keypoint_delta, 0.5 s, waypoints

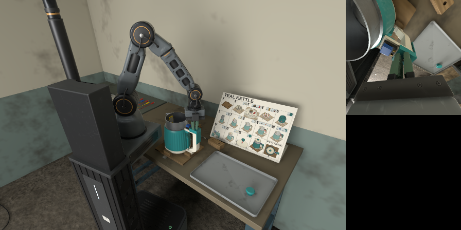R 83 526 849, 0 100 0, 100 0 3, 7. Base. Camera 736, -3 47 88, 100 6 0

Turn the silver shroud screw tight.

R500500500518500521483500479 B500500500
